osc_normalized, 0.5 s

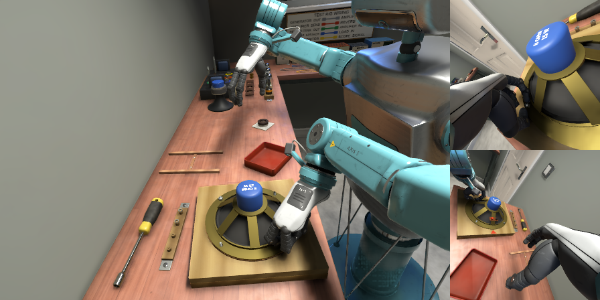R 458 -136 1063, 0 0 -100, 83 56 0, 81, tips 15 -1 124, 21 94 126, 4 95 126. L 455 219 876, 0 0 -100, -76 -65 0, 0, tips 9 -36 106, 26 -55 108, 7 -44 74. Base. Camera 575 529 1310, -3 -85 -53, -99 10 -10

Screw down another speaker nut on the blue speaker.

[0.000, 0.000, 0.000, 0.000, 0.000, 0.000, -0.69, 0.000, 0.000, 0.000, 0.000, 0.000, 0.000, 0.000, 0.000, 0.000, 0.000, 0.000, 0.000, 0.000, 0.000, 0.000, 0.89, 0.072, 0.012, -0.006, -0.068, -0.021, -0.004, 0.000, 0.000, 0.000, 0.000, 0.000, 0.000]
